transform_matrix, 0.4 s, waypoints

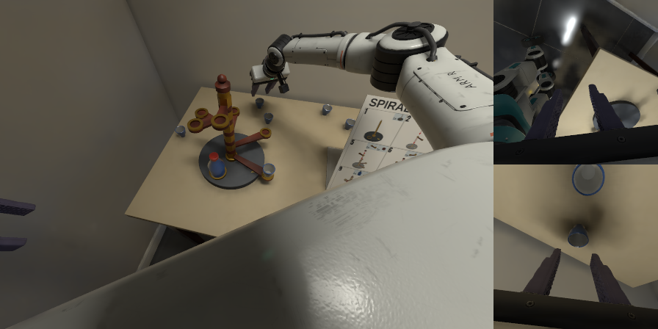R 731 -343 79, 52 -5 -85, 10 99 0, 53. L 340 283 259, -1 -29 -96, 100 -3 0, 47. Base. Head -23 57. Camera 134 -27 545, 50 -21 -84, -39 -92 0
right matrix: -0.847 0.105 0.520 0.731 0.090 0.994 -0.053 -0.343 -0.523 0.002 -0.852 0.079; gripper: 0.053
left matrix: 0.026 1.000 -0.009 0.340 0.955 -0.028 -0.294 0.283 -0.294 -0.001 -0.956 0.259; gripper: 0.047
base: 0.000 0.000 0.000
head: -0.400 1.000

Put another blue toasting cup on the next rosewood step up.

right matrix: -0.848 0.105 0.520 0.730 0.091 0.994 -0.053 -0.342 -0.523 0.002 -0.853 0.038
